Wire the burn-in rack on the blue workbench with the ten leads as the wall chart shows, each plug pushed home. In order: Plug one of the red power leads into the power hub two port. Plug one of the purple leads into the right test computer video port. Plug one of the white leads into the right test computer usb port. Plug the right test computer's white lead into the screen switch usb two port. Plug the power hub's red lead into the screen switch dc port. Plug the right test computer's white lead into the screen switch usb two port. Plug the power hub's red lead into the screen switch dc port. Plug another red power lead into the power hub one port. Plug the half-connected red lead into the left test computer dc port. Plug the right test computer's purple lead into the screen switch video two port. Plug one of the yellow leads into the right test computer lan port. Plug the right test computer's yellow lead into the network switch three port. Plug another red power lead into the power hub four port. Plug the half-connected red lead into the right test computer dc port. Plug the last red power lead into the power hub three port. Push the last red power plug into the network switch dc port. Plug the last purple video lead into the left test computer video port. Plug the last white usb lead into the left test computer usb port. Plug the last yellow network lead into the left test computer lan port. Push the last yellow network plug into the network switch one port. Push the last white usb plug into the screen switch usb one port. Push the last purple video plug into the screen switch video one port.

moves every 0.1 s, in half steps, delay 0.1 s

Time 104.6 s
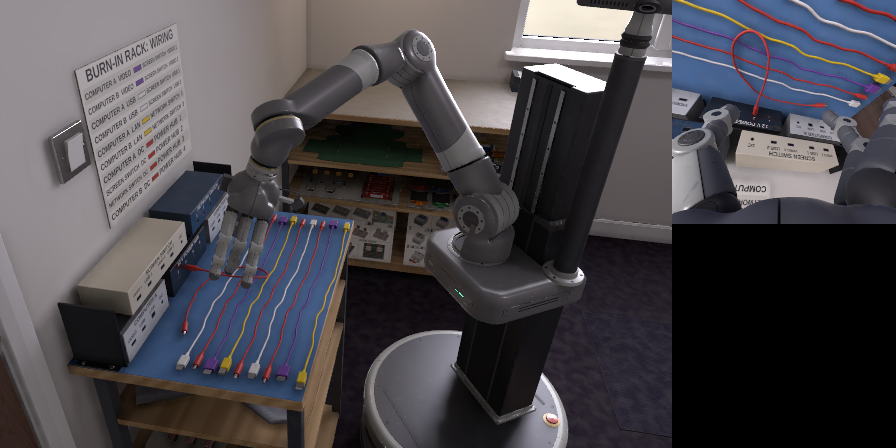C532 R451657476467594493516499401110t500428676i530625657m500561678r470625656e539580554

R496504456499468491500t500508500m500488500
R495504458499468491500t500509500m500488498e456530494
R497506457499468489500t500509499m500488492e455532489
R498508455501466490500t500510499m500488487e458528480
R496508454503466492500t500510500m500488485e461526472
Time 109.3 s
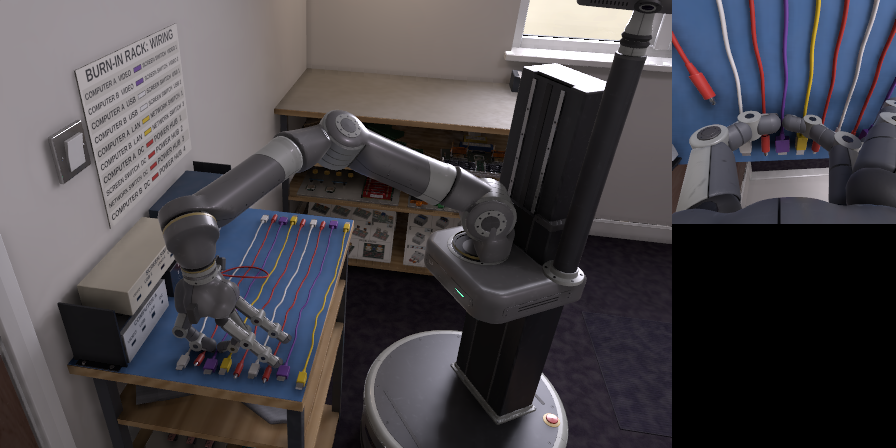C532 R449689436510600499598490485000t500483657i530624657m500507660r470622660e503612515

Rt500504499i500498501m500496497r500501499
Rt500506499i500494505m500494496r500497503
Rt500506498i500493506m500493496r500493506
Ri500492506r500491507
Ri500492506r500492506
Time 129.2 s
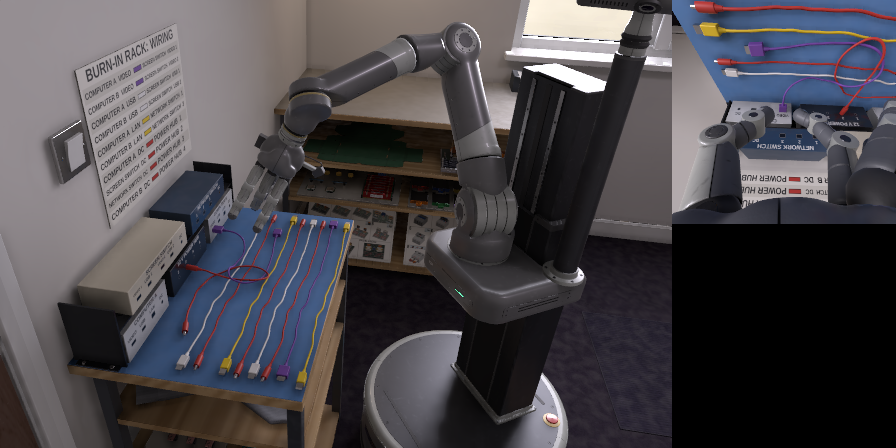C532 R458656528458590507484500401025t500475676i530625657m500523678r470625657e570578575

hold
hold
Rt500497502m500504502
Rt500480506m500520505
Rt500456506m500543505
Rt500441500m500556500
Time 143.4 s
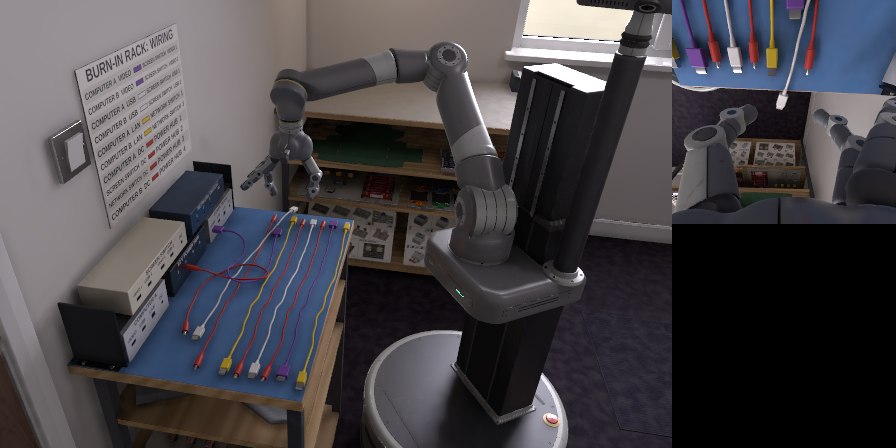C532 R474674574500600500401500517117t500431680i530625657m500571681r470625657e570593591

Rt500483496
Rm500504499
Rt500497498m500499499
R500500500502500501500t500508499m500490500
R501502498504500501500t500510500m500488500e499502502
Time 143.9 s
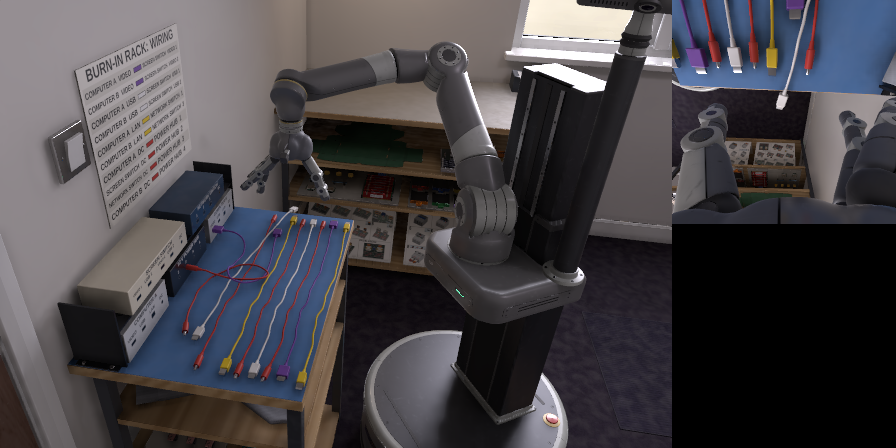C532 R473674574500600500401500517153t500410676i530625657m500588678r470625657e570593591

R501504498506500500500t500511500m500489500
R501504498506500500500t500509499m500489499
R501502496508500501500t500507499m500489499
R501504496510500501500t500506500m500489500
R499504496513500500500t500506500m500488500
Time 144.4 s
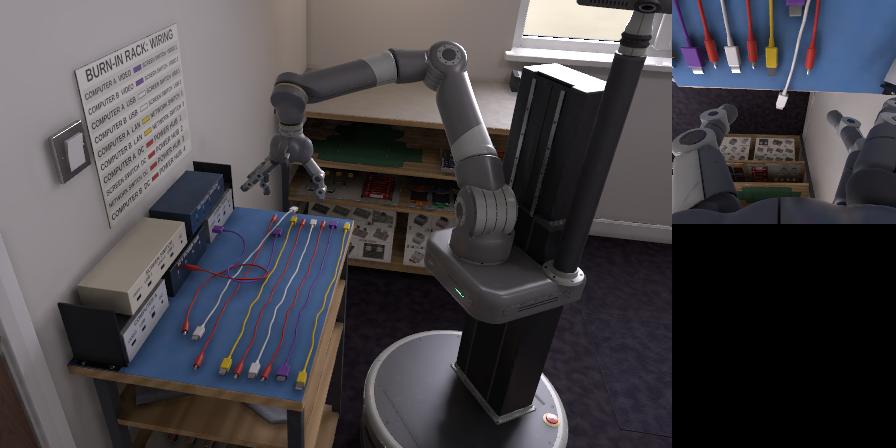C532 R474675573499600508401498517118t500425676i530625657m500567678r470625657e569591590

R501504496513502500500t500508500m500487501
R501504496513502500500t500509499m500488500
R501506496515500501500t500509500m500488500
R500508494516500501500t500509500m500488500
R501508496516502501500t500509500m500488500
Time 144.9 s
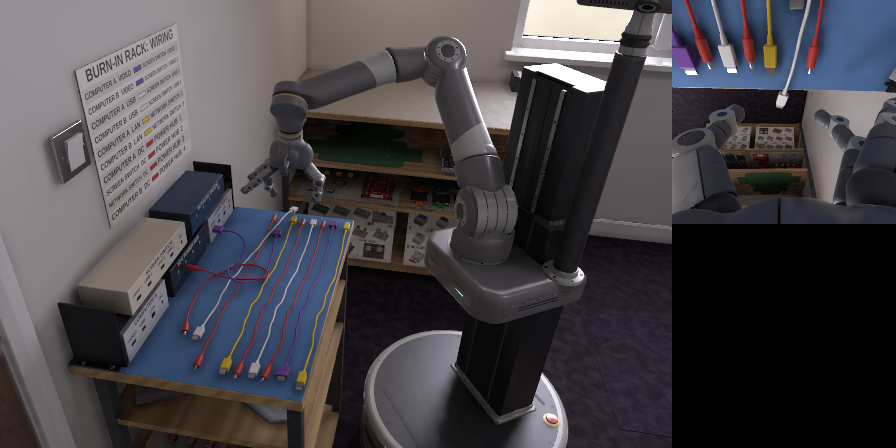C532 R474677572499598520402496517092t500435676i530625657m500550678r470625657e567587585

R501506496515502501500t500510500m500488500
R500506494515502501500t500510500m500488500
R500506494517502499500t500510500m500488500e483492482
R499506496517500499500t500511500m500488500
R501506496515500501500t500511500m500495500
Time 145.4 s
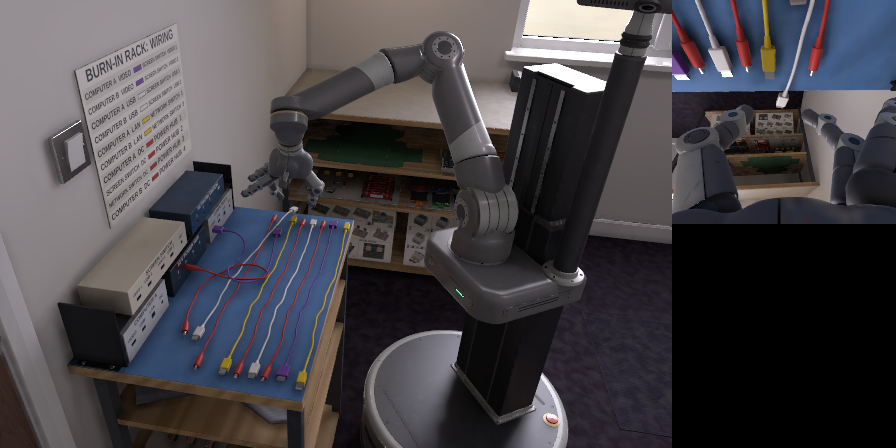C532 R474679572500594535402493518060t500449676i530625657m500532678r470625657e562584580

R501506496512502502500t500512500m500494500
R501506496512502502500t500512500m500496500
R499504496511502499500t500512500
R501504496511502499500t500513500
R501504498508500501500t500506498i500499500m500491497r500499501
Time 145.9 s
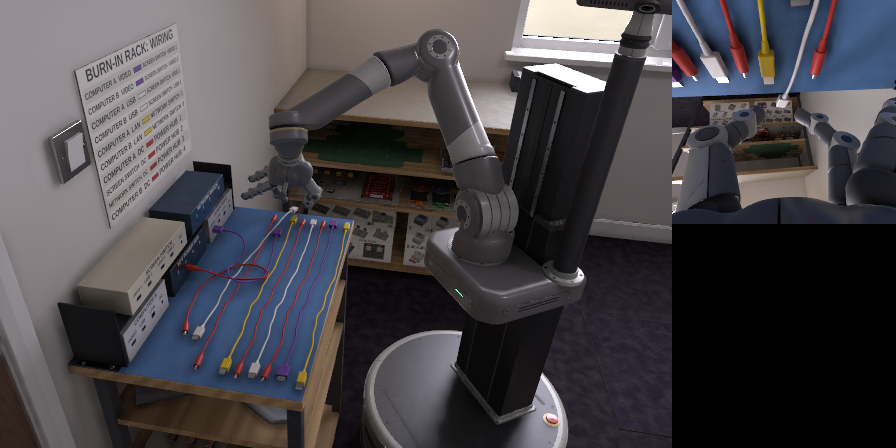C532 R474680571500589545402490519036t500465676i530625657m500524678r470625657e558582575

R501504498506500500500t500502500i500500499m500499500r500499500
R501502498506500500500t500504499i500500499m500496499
R499502497506500500500t500514496i500500499m500484494r500498502
R501502498504500499500t500504500i500505496m500503501r500504497
Ri500505496
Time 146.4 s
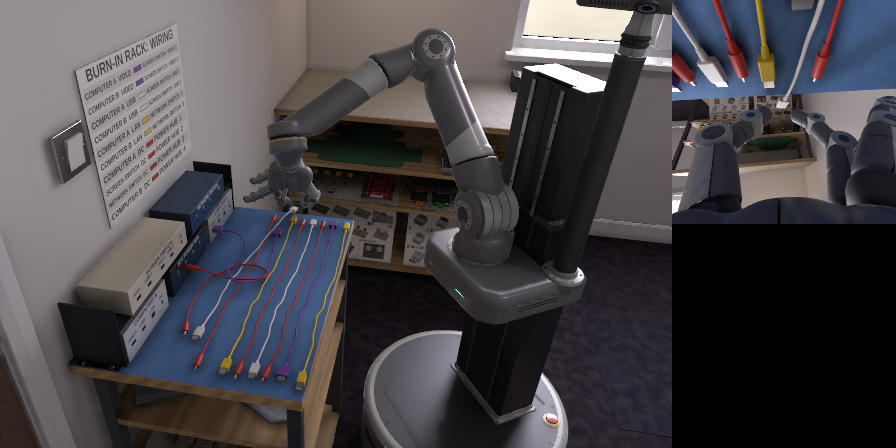C532 R474681570500586551402489519013t500477674i530618663m500512675r470620661e556581573

hold
Ri500504496r500503497
Ri500502498
Rr500503497
hold
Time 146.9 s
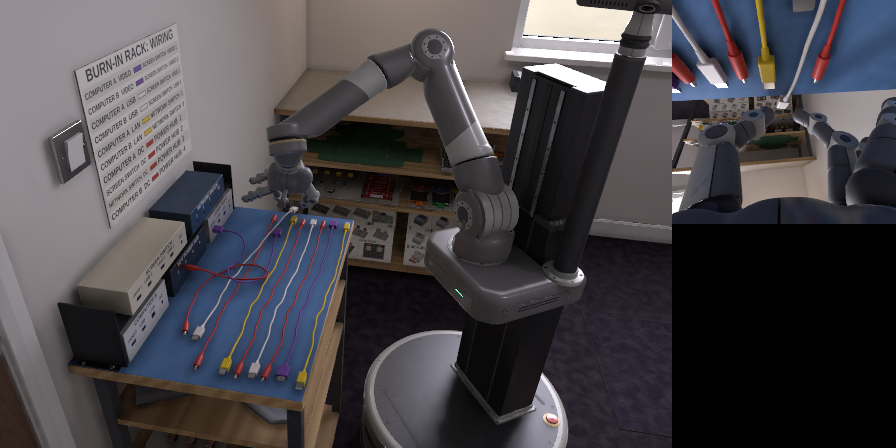C532 R474681570500586551402489519025t500475675i530624657m500523678r470622659e556581573

hold
R498512499503498503500
R497524501507496504500
R496526499507496504500
R499522497505496504500
R500512500503496503500
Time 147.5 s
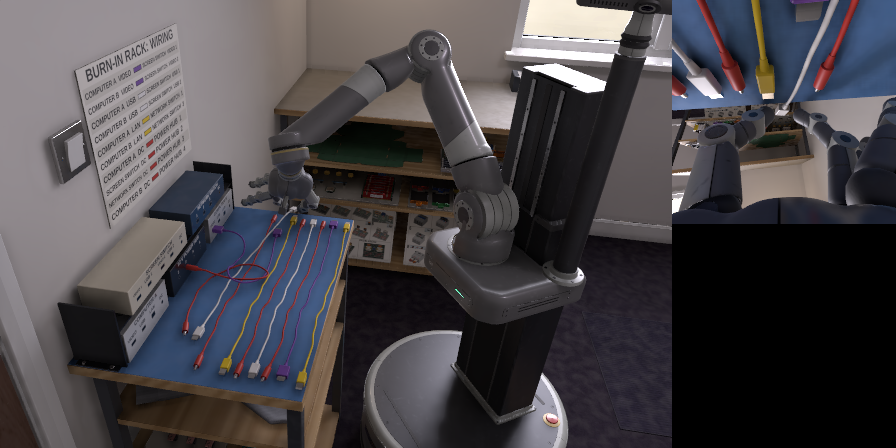C532 R474686571497584555402486516025t500475675i530625657m500523678r470622659e554582573

hold
R499502497t500499501
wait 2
Rt500504500m500495500r500503497
Rt500505500
Rt500505500m500494500
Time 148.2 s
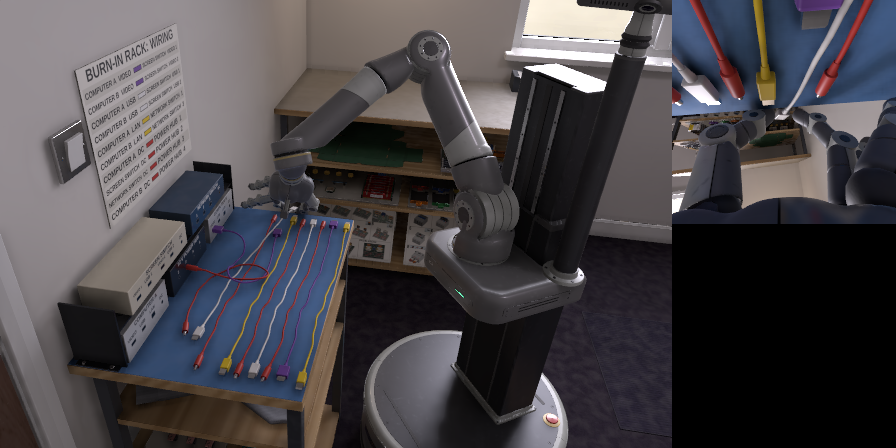C532 R474686571495583555402485514020t500476676i530625657m500520678r470622660e554582573

Rt500505500m500494500r500503497
Rt500505500m500494500
Rt500506500m500499500
Rt500514494i500497503m500480490r500502498
Rt500527486i500493506m500460476r500499501
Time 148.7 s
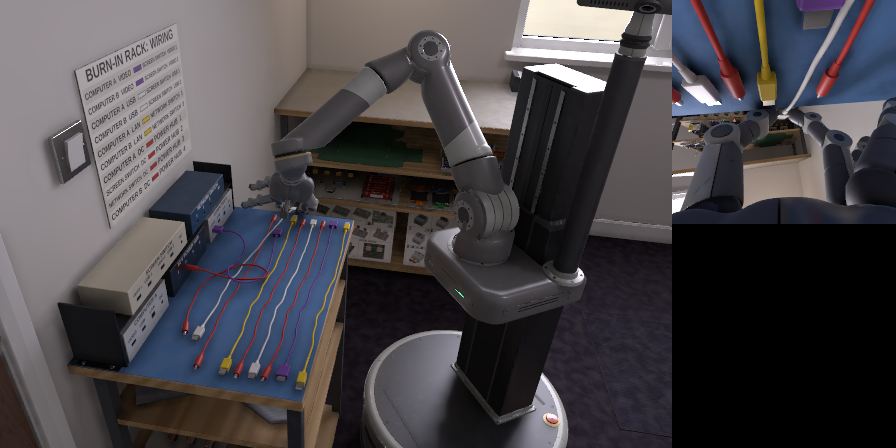C532 R474687571495583555402485514012t500480677i530624657m500515678r470620661e554582573

Rt500536478i500493506m500449463r500495504
Ri500492506m500451465r500493505
Rt500535480i500492506m500450466r500492506
Ri500492506r500492505
Ri500492505r500492505
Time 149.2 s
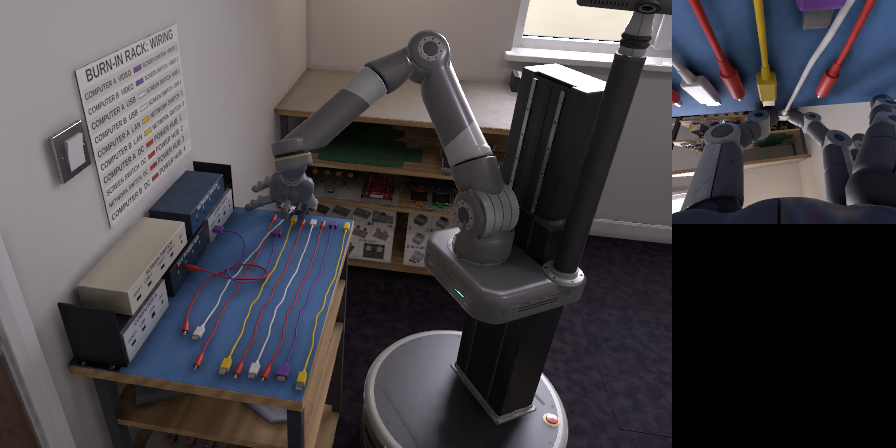C532 R474687571495583555402485514009t500482675i530612667m500514677r470611668e554582573

Ri500492505r500493504
Ri500493504r500493504
Ri500517487r500516488
Ri500520485r500520485
Ri500519484r500520485
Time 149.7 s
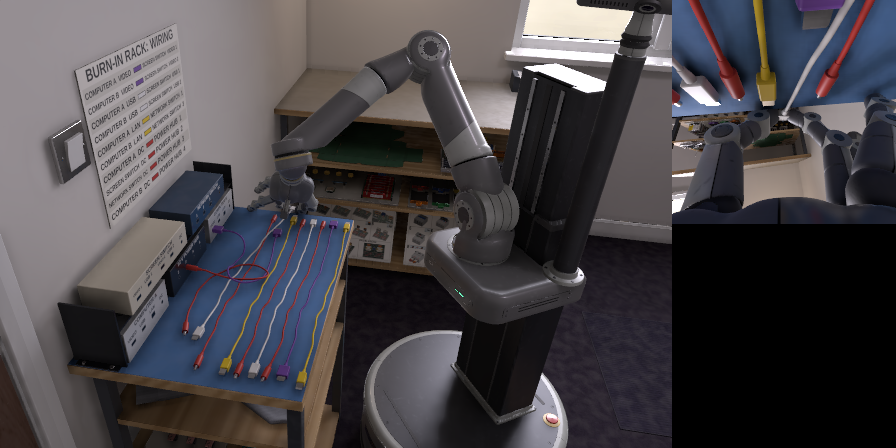C532 R474687571495583555402485514009t500482675i530619662m500514677r470616663e554582573

Ri500511490
Ri500503497
Ri500500501
hold
hold
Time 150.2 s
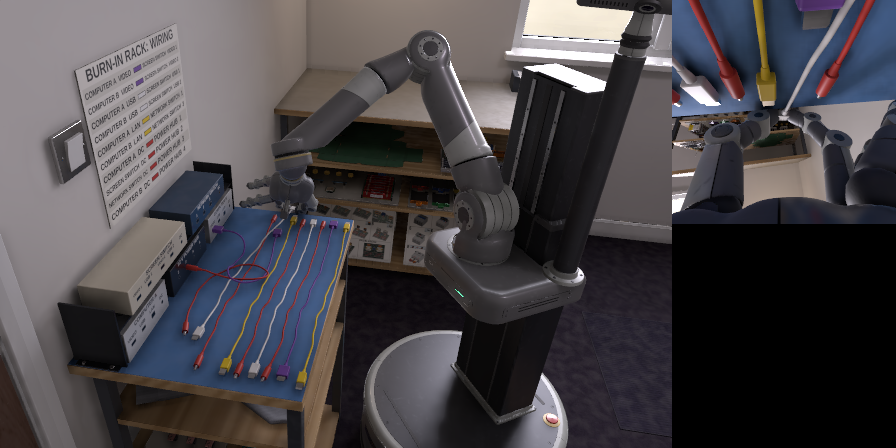C532 R474687571495583555402485514009t500482675i530628654m500514677r470626655e554582573

hold
hold
R497476495499500497500e506494500
R498450493497500497500e518484491
R496428492495496496500e529474482
R495418490496488494500e535470478
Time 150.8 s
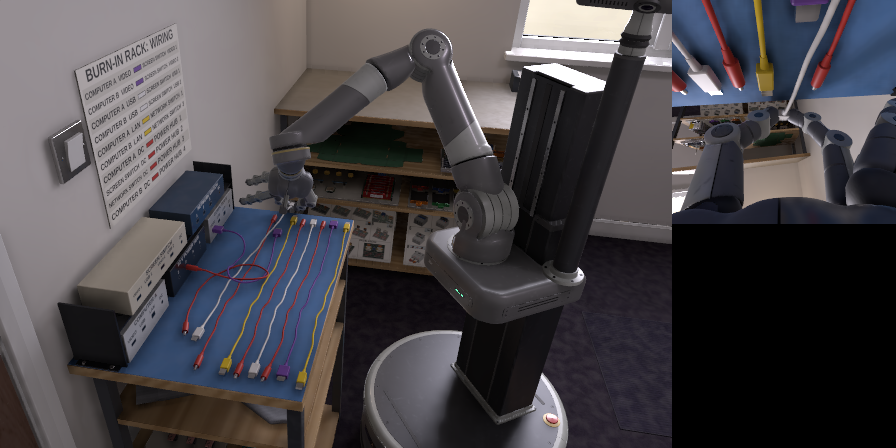C532 R473680570496584554402487514009t500482675i530626656m500514677r470626655e558579571

R486430479499470496500e536474480
R479452468503452497500e535482489
R476470465504444499500e534488499
R476476465506442500500e535494509
R475482467506440502500e535504522
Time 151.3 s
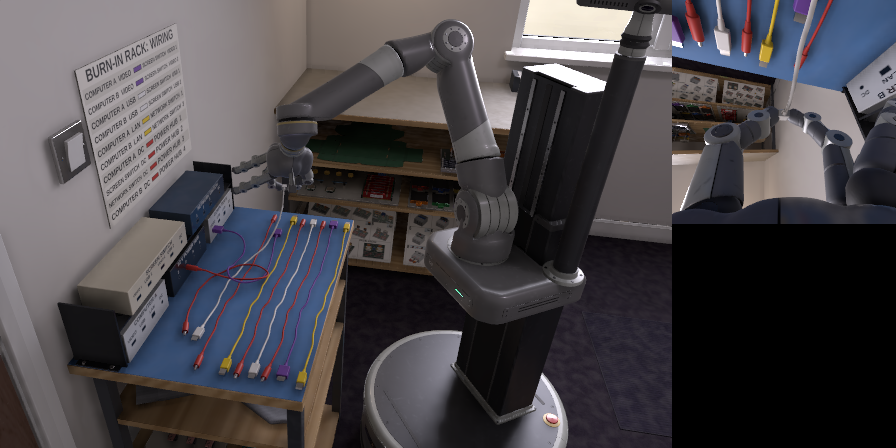C532 R468665562478584550404490475009t500482675i530626656m500514677r470626655e568574569

R475488467506440502500e534510530
R477494469505442504500e530518535
R477498467503444503500e526526542
R477502469503446503500
R476506471503446505500
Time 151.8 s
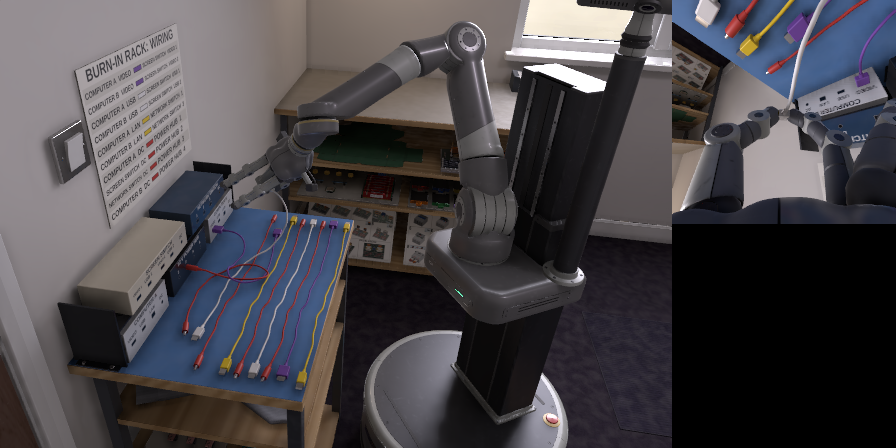C532 R461662553452581534432491427009t500482675i530626656m500514677r470626655e575579579

R476512471503446505500
R477514473501448504500
R477518473501448504500
R477520473500450506500e501560555
R470528477500456506500e486562550
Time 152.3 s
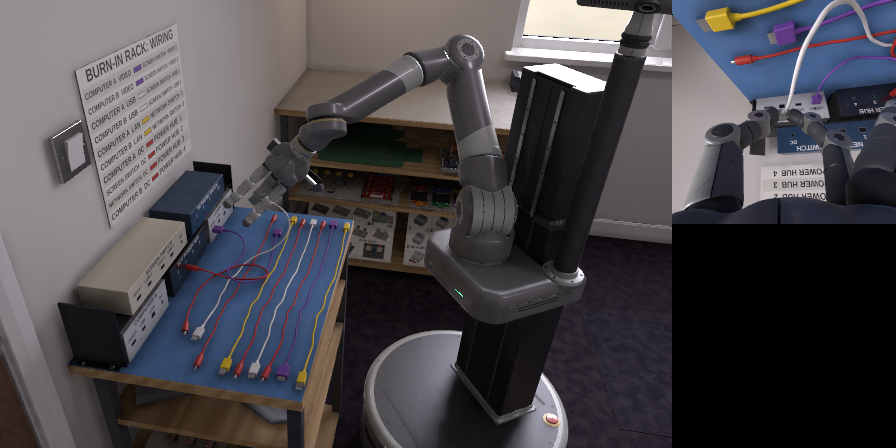C532 R454666544438578508477492403009t500482675i530626656m500514677r470626655e577592593

R463540486503462505500
R463546492503478505500
R466544499503492505500
R472540503503498505500
R477532505503502503500
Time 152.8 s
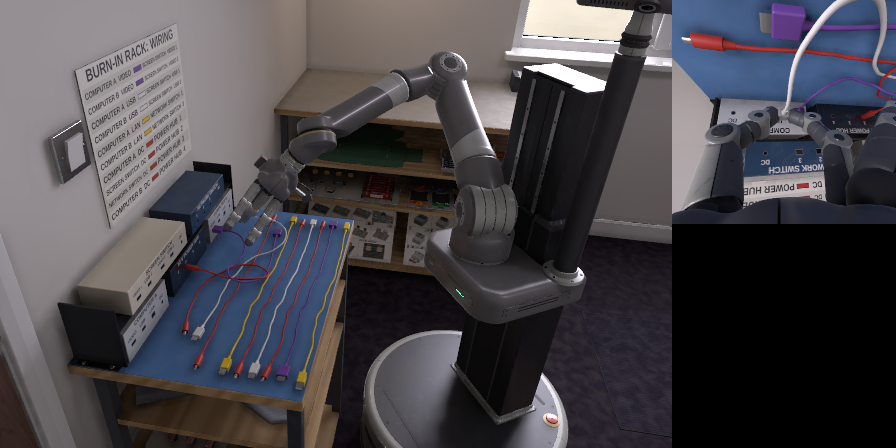C532 R444677541434575495501494400009t500482675i530626656m500514677r470626655e569601598

R488518504
hold
hold
R500500500
hold
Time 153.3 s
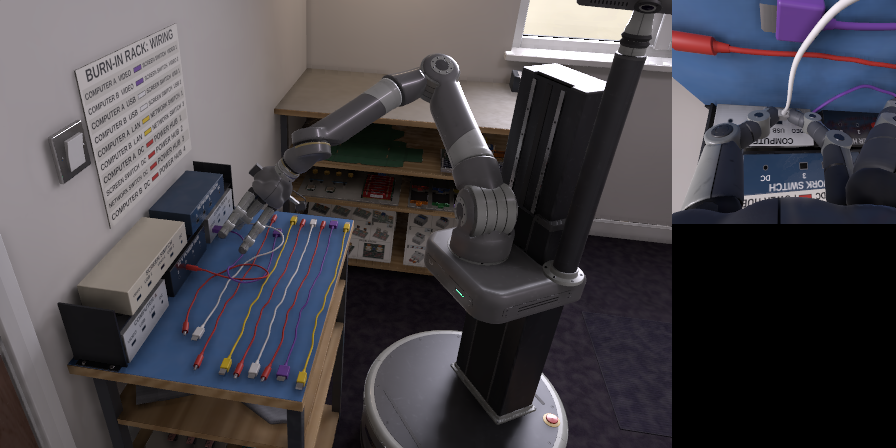C532 R442680542434575497500495400009t500482675i530626656m500514677r470626655e567602597

hold
R491500503496502501500
R480500504491504501500
R477500505491504501500e488524511
R480500502
R482500503
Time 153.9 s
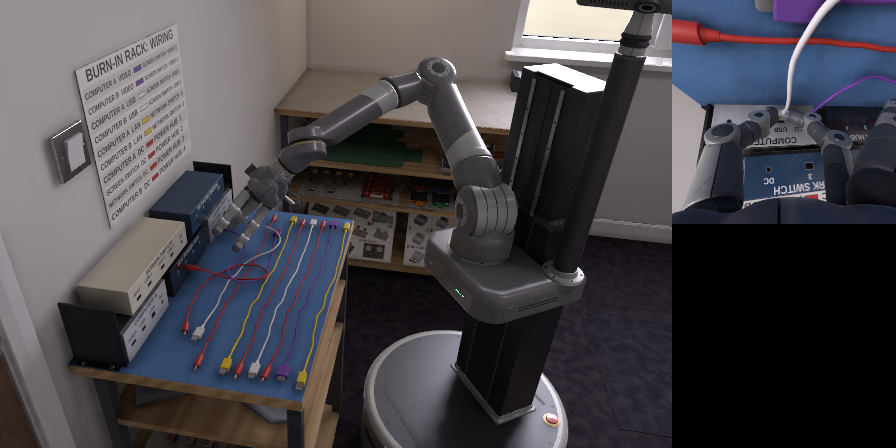C532 R438680542433574494497490401009t500482675i530626656m500514677r470626655e564606599

R482500503
R484500503
R480504504
R475506504
R473506504
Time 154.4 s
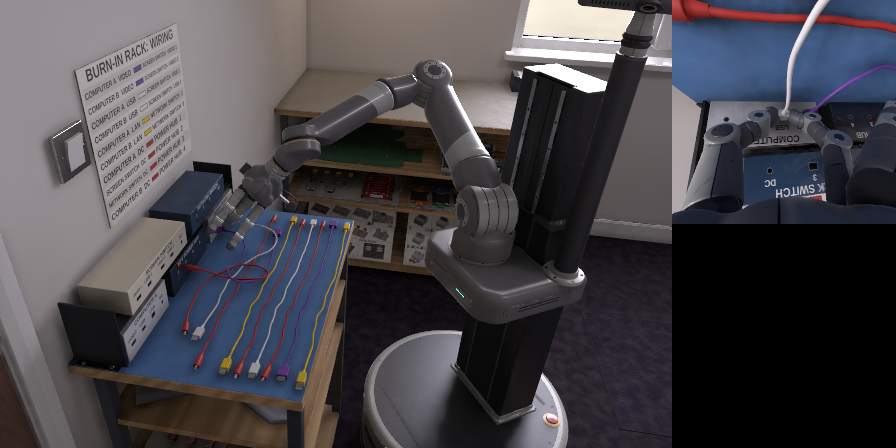C532 R435680543433574494497490401009t500483675i530626656m500514677r470626655e562606599

R476506503
hold
hold
R487504502
R494502500
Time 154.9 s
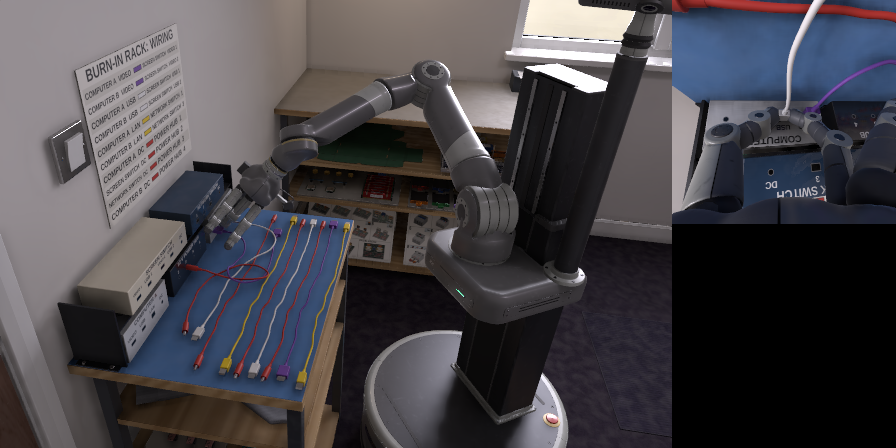C532 R434680543433574494497489401008t500483674i530626656m500514677r470626655e562606598

R500502500
R504500499
R506500500500500500500
hold
hold
Rt500518492m500471486
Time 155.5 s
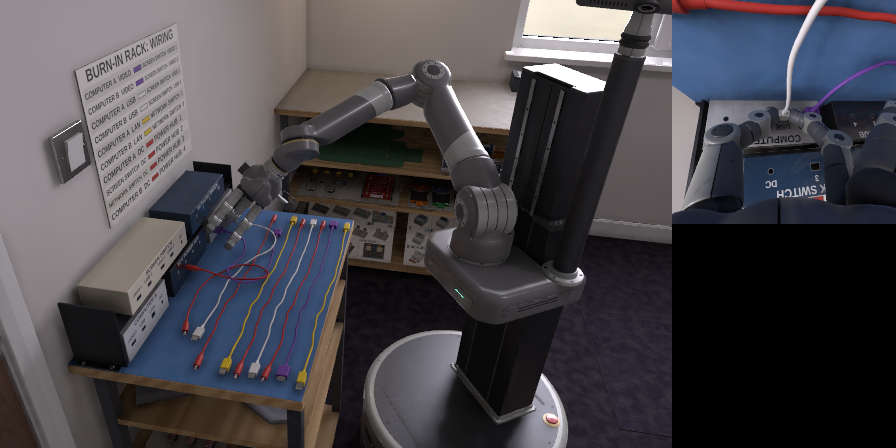C532 R434680543433574494497489401009t500483675i530626656m500514677r470626655e562606598

Rt500500499i500501500m500499500
Rt500499500m500501500
Rt500498500m500502500
hold
hold
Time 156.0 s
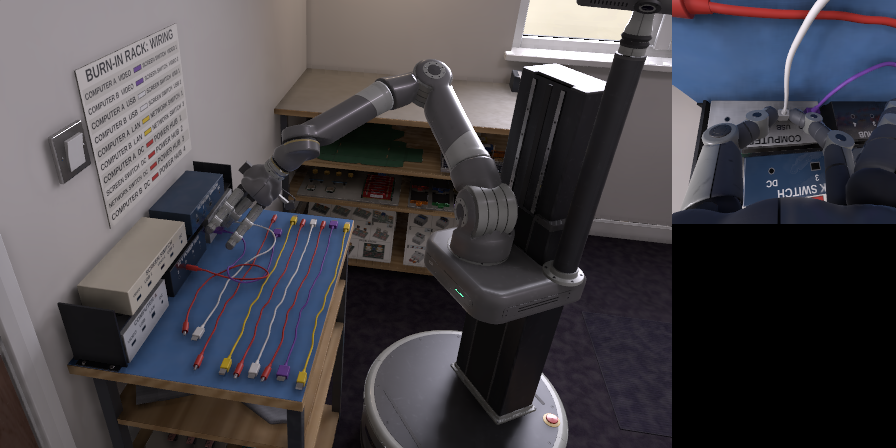C532 R435680543433574494497489401014t500479675i530626656m500517678r470626655e563606598

Rm500501499
Rt500500499
R507492498m500501500
R516478495
R534464494e534484501
R551456492m500501500e550480502
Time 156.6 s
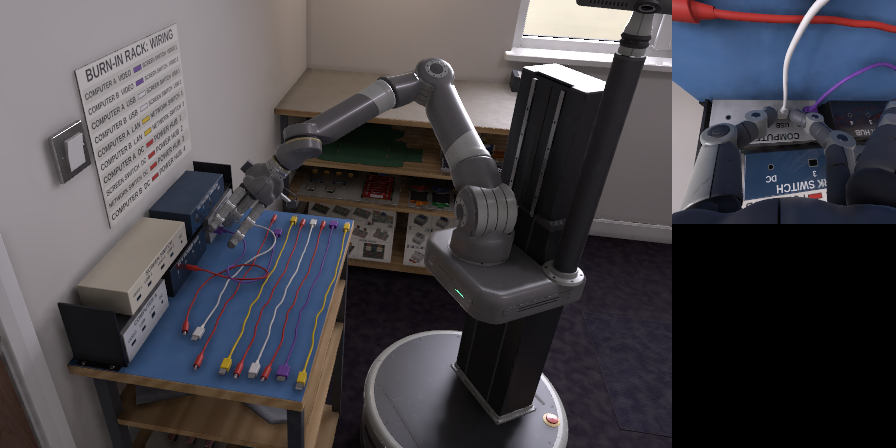C532 R438677543433574494497489401016t500479674i530626656m500518677r470626655e567603598

R562448491502502494500t500500501i500499501m500502500r500499501e554466490
R567442489506506483500t500499501e544450475
R561442487507510473500
R551446487507512466500t500499501m500501501r500499501
R535456489507512466500t500499501
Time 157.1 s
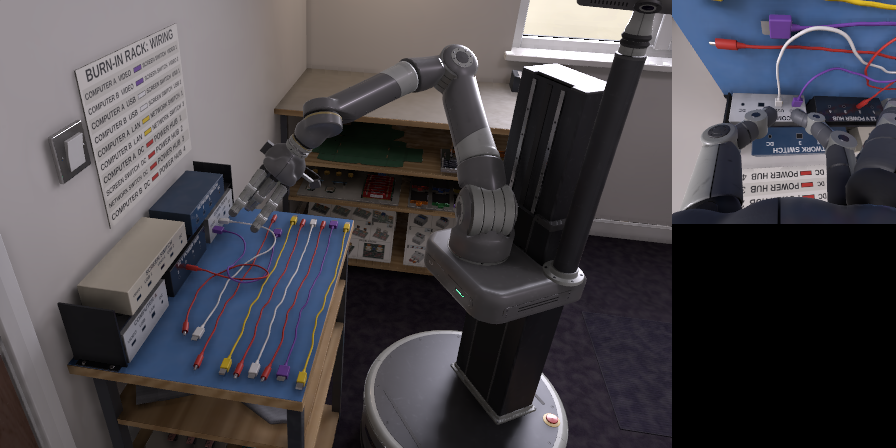C532 R455662540444583501490494401018t500479675i530625656m500520677r470626656e576590591

R524466491507510473500
R515480494504506482500
hold
R502498501
hold
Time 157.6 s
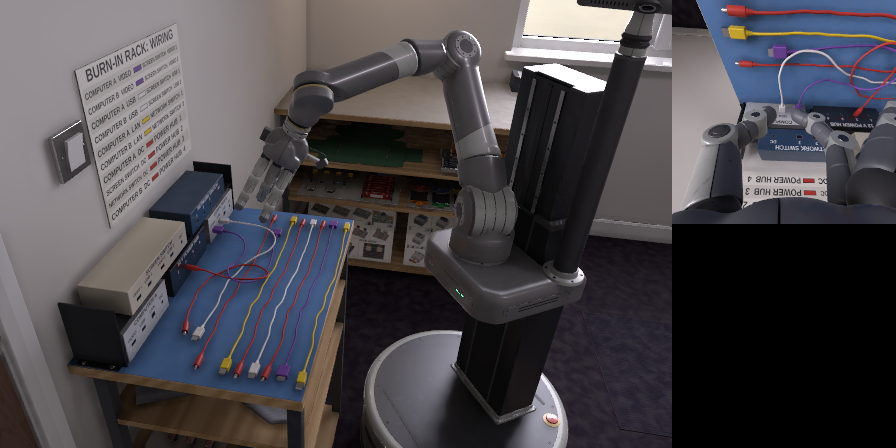C532 R460656539458591507484500401020t500478676i530625656m500520678r470625657e574584584

hold
Rt500496501m500504501
Rt500480506m500520505
Rt500460507m500545506
Rt500443501m500558500
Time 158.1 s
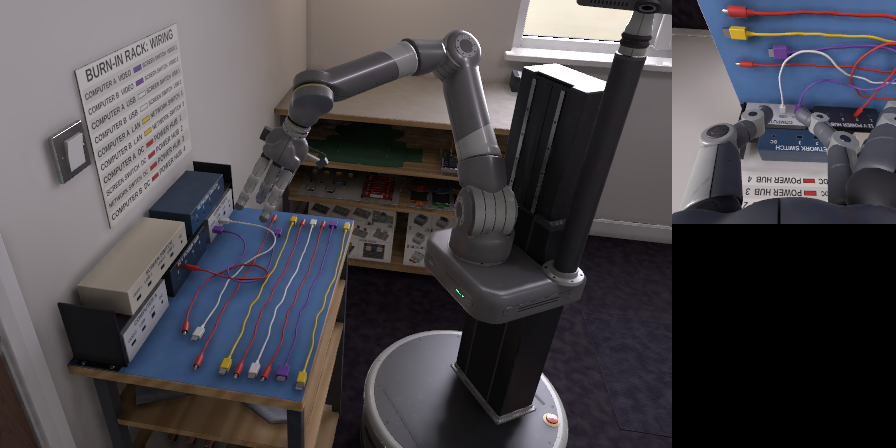C532 R460656539458591507484500401076t500452683i530625656m500551685r470625657e574584584

Rt500449495m500550494
Rm500529493
Rt500481494
Rt500491497
hold
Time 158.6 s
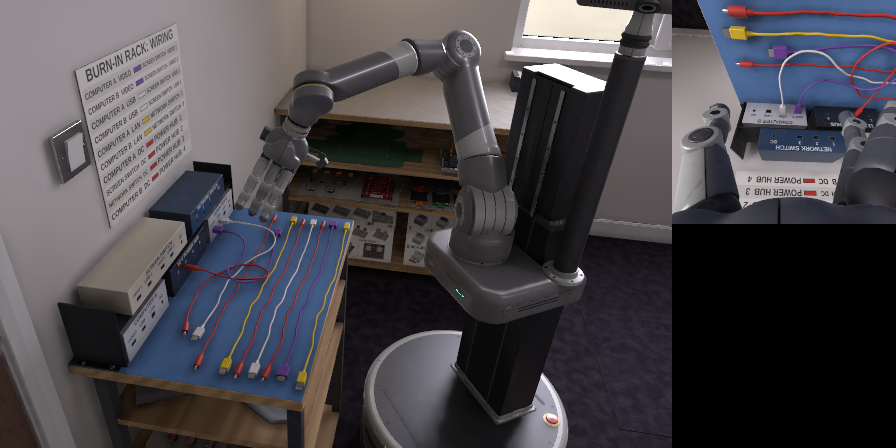C532 R460656539458591507484500401153t500409676i530625656m500590678r470625657e574584584

R498500493500498500500t500506499m500492500
R494502481499492497500t500511500m500488500
R492502466497486495500t500511500m500489500
R490502454498480493500t500509499m500490499
R489502444498474493500t500508499m500489499
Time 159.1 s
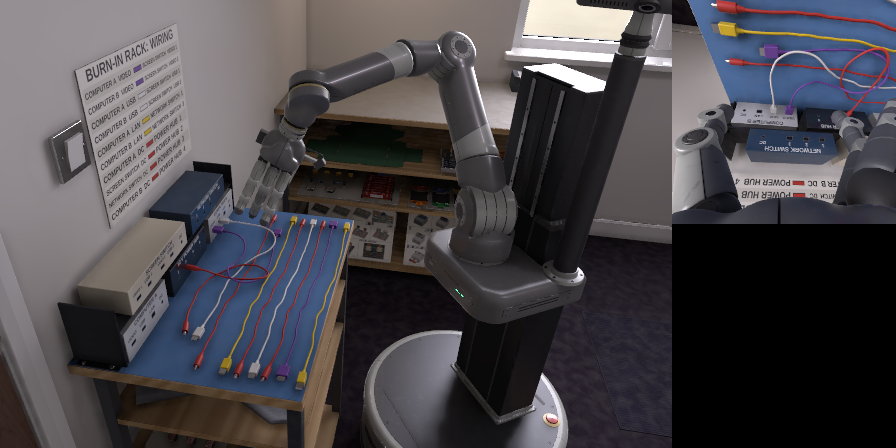C532 R459657532461592502494499400132t500421677i530625656m500576678r470625657e569585584

R487502437499472491500t500507500m500489500
R486504434499472491500t500506500m500488500e444516492
R485504432497470491500t500507500m500487500
R484504434497470491500t500508499m500488500
R485504432499470491500t500508499m500488500
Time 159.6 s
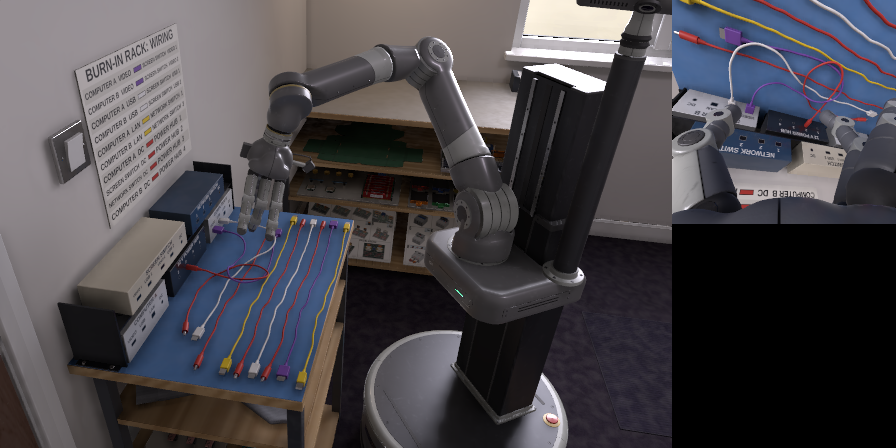C532 R455658514470595490522497402103t500431676i530625656m500557678r470625657e554589580

R485506432501468490500t500508499m500488497
R485506432501468490500t500509500m500488493
R485508432501470492500t500510500m500487487
R485508432501470492500t500510500m500487485e439518463
R485510432503470492500t500510500m500489489e438520458
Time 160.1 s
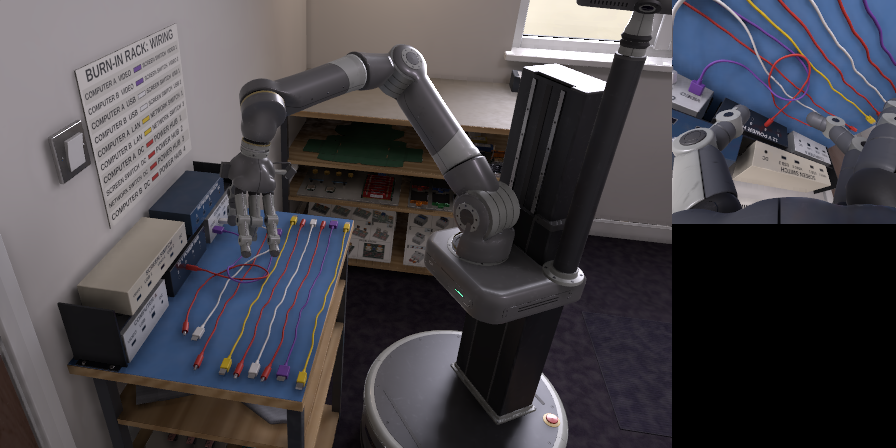C532 R451660494483597485550495413069t500443676i530625656m500536665r470625657e536592570

R485512432503472492500t500511496m500490495
R485512432503472492500t500512490m500490499
R485512432505470491500t500512486m500488500
R485514432504470493500t500513486m500495500
R485516432504470493500t500510491m500495500
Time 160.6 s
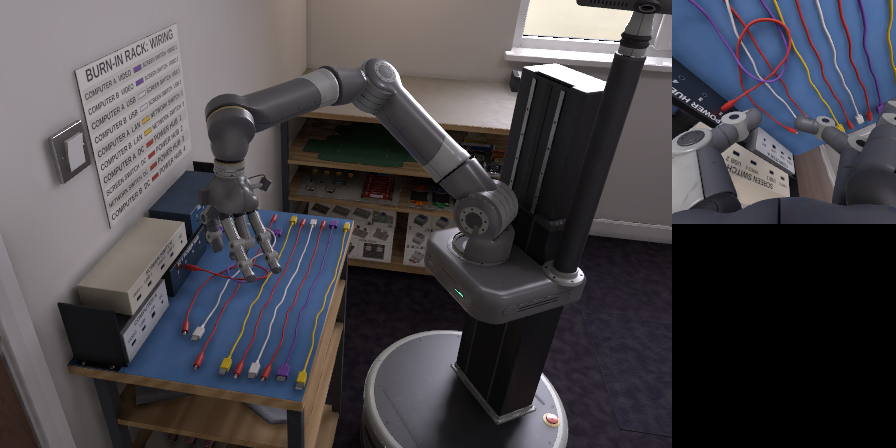C532 R447663475496599485572492431035t500463662i530625656m500521660r470625657e521597554

R486516434506470494500t500508496m500497500e451524431
R487518432506470494500t500506499
R485518432506472494500t500505500
R485516432506472496500t500507500
R486520434508470496500t500506500
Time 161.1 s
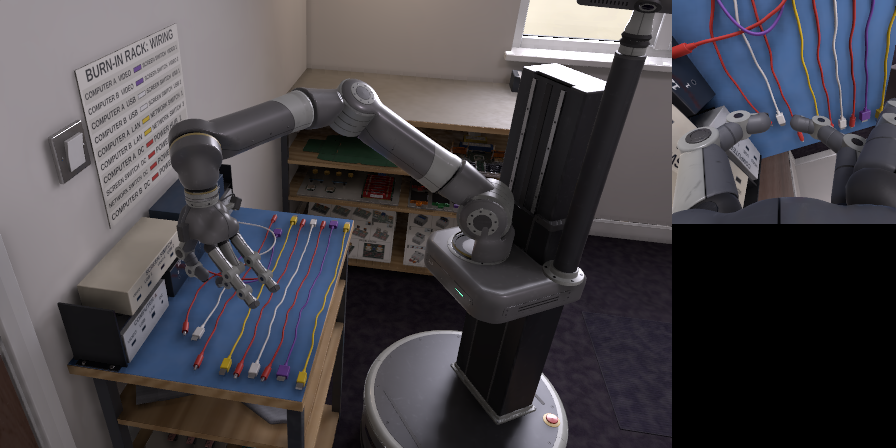C532 R443668457507599491588490454022t500473658i530625656m500518660r470625657e509603532

R485522438508472496500t500505500
R482528452505480497500t500505500
R482534479502490501500t500500499i500499501m500498499
R482534496t500504498i500497503m500492497r500497502
R485526501t500501499i500499500m500498499r500499500e489522501
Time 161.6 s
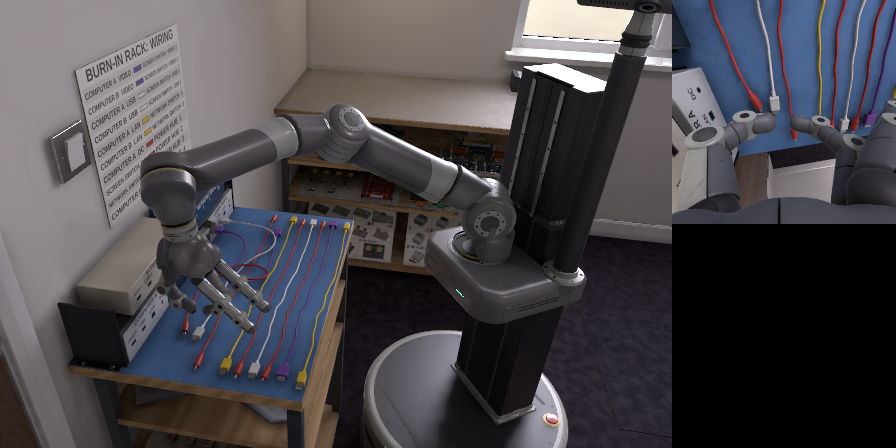C532 R438676447510599497594489468014t500478657i530624657m500515659r470624658e504610516

R492516499500500500500t500505498i500497502m500494497r500498502
Rt500501501i500502498m500504502r500503498
hold
hold
hold
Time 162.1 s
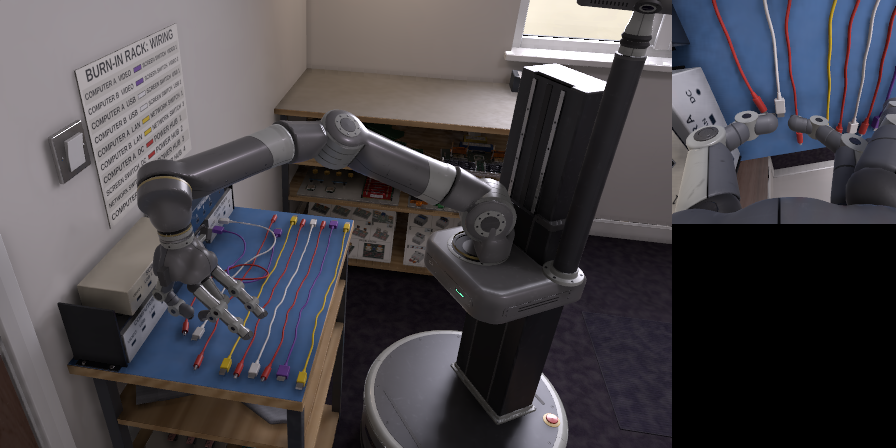C532 R437678447510599497594489468013t500480658i530625657m500517660r470624658e503612516

hold
R501512517
R501526536500502500500
R501532542500504500500
R503534537
R501536522
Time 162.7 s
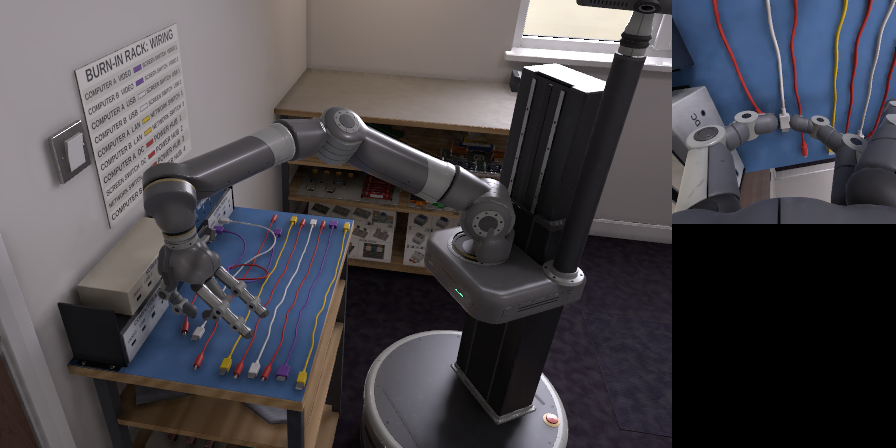C532 R437684454510599497594490467014t500480658i530625656m500517660r470624658e503613525

R499532510
R499518502
R502506501
hold
hold
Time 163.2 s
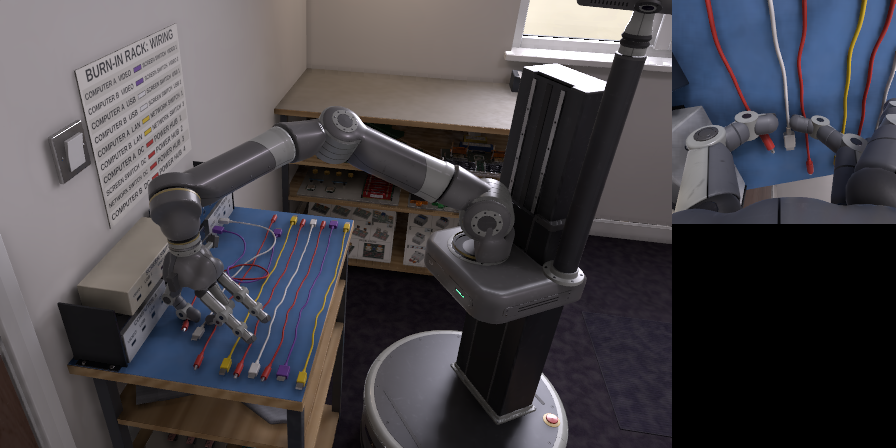C532 R437689456509600497594490467013t500480657i530625657m500517660r470624658e502614526

Rt500505501m500495500
hold
Rm500495500
Rt500504501m500495500
Rt500499500m500495500
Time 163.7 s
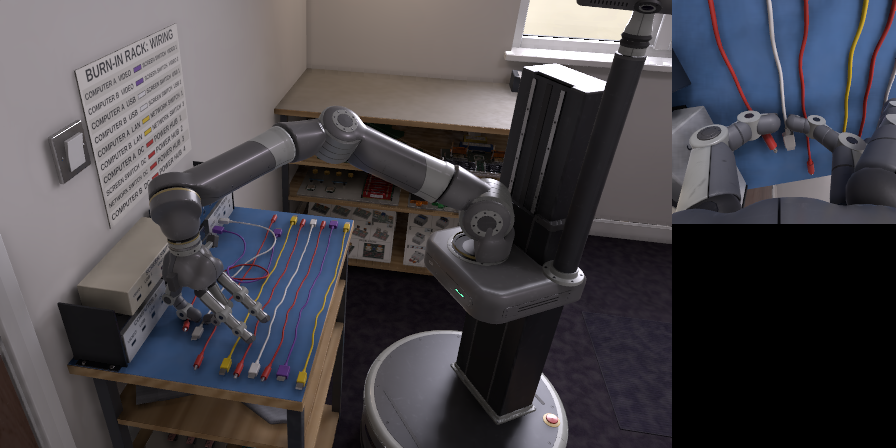C532 R437689456509600497594490467005t500483658i530625657m500511660r470624658e502614526

Rm500495500
Rm500495500
Rm500495500
Rt500502500i500499501m500498498r500500499
Rt500504500i500494505m500496497r500497502
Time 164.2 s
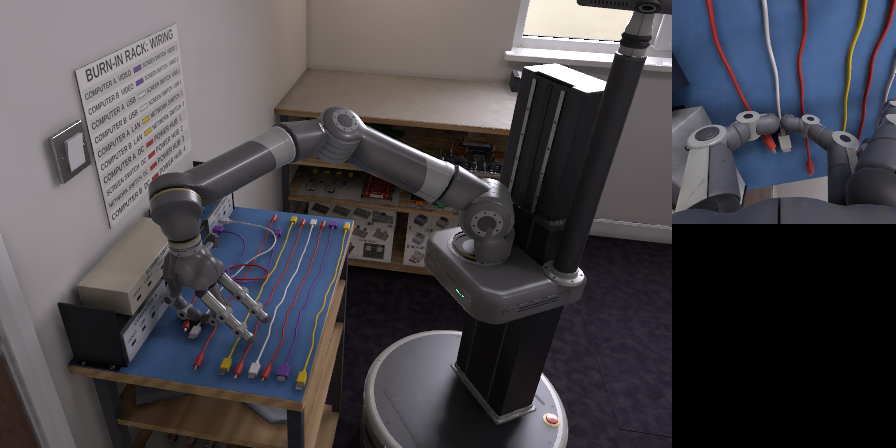C532 R437689456509600497594490467000t500482657i530625657m500505660r470623658e502614526

Rt500506499i500493506m500494496r500493505
Ri500492506r500493506
Ri500492506r500495504
Rt500505498i500492506r500496502
R504492499i500492505m500494496r500496502
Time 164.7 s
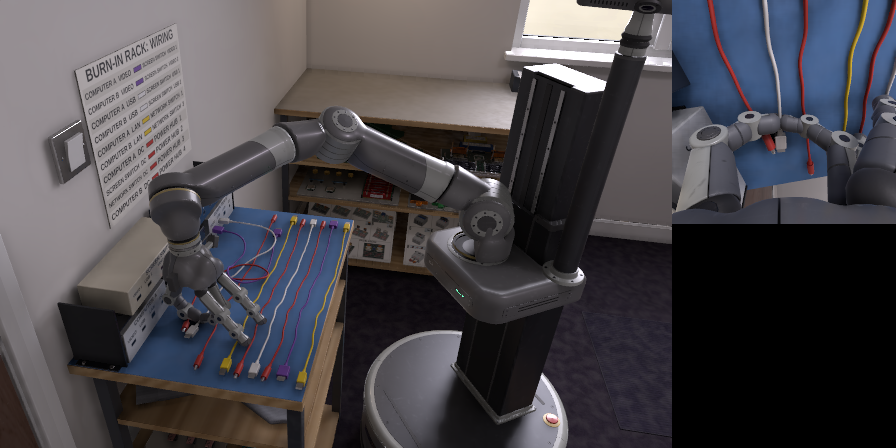C532 R437689456509600497594490467000t500484657i530612667m500504659r470610669e502614526

R505468497i500492505r500497502e505490497
R504440499500502500500t500505498i500492505r500493504e510478495
R504424501i500492505r500492504e516468490
R510430514500510500500t500505498i500492505m500493496r500495503e518466504
R515446537501526498500i500492504r500495502
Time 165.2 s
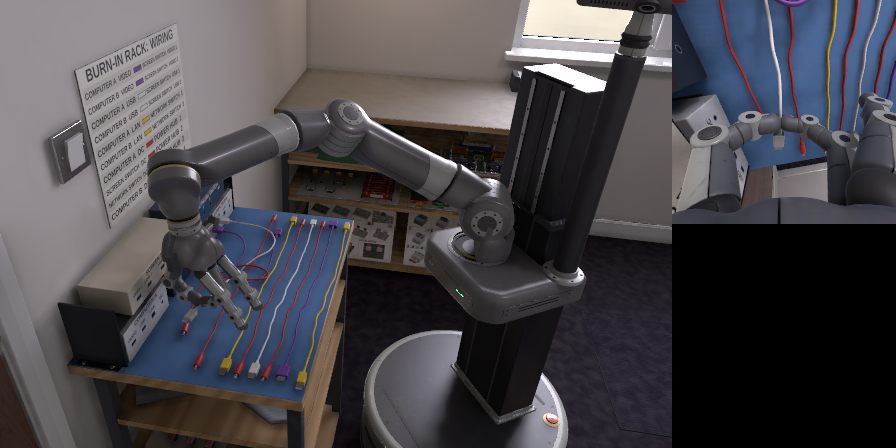C532 R439674457509600496592490463000t500485657i530601673m500504659r470602673e506608526

R518466561499542497500t500505498r500495502
R520484572498550499500r500496502
R521494576500552500500i500498501r500496502
R523496577501552498500e535482579
R523498577499552497500
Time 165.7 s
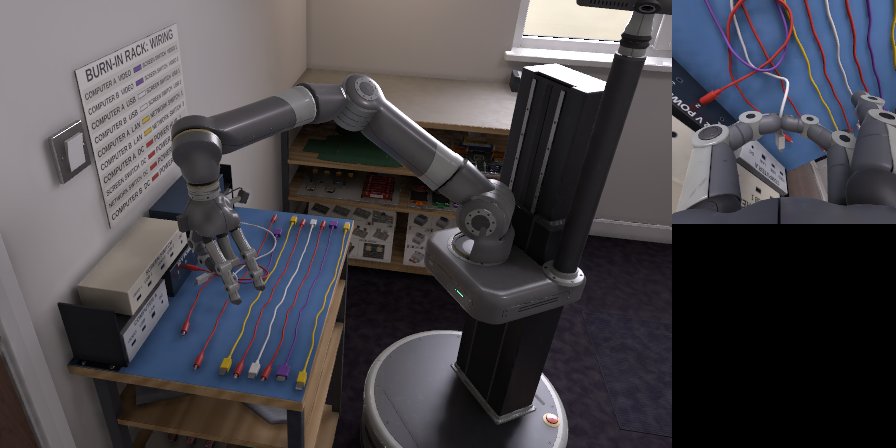C532 R445669478506599492562490423000t500485658i530595676m500505660r470595676e515600546

R520498578499554497500
R521496576499554497500
R522496575498552499500
R523496577500552500500e551484557
R524496575501552498500
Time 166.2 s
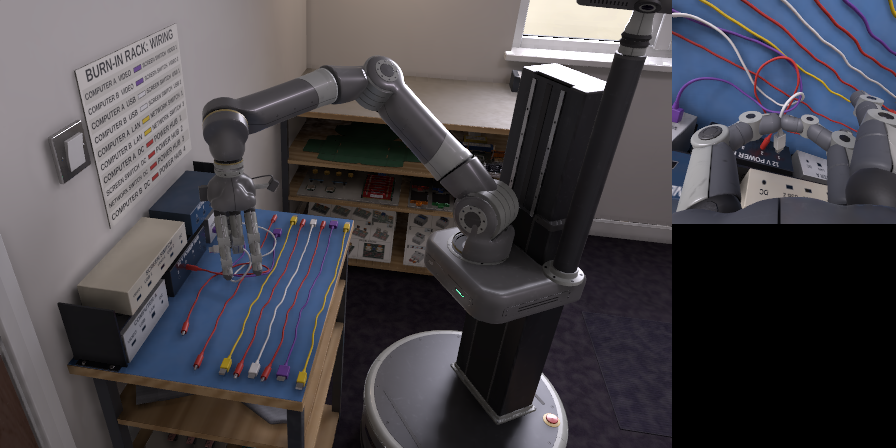C532 R451668500501599489516489402000t500485658i530595676m500505660r470595676e529594564

R522498575499552497500
R520498572498552499500
R520500572500550500500
R521500570501548498500e551488532
R522502568499548497500
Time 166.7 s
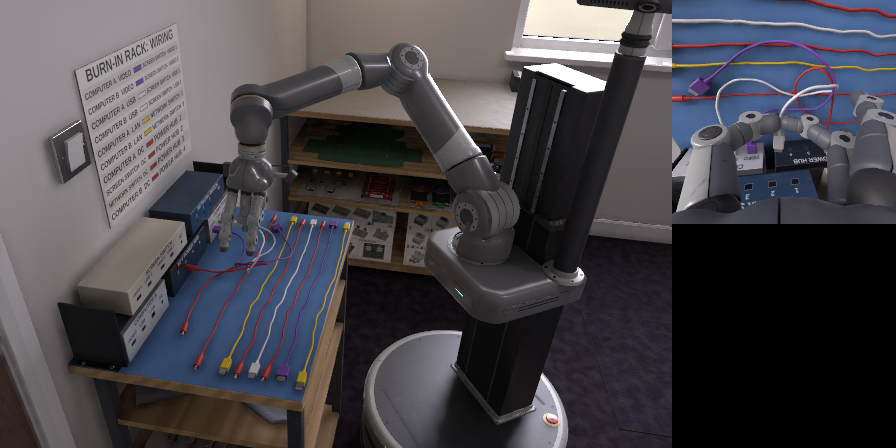C532 R456668517496599488472488405000t500485658i530595676m500505660r470595676e544590575

R519504570501546498500
R518504565500544500500
R519504563500544500500
R518504565500544500500e546490515
R517504563500544500500e544492513
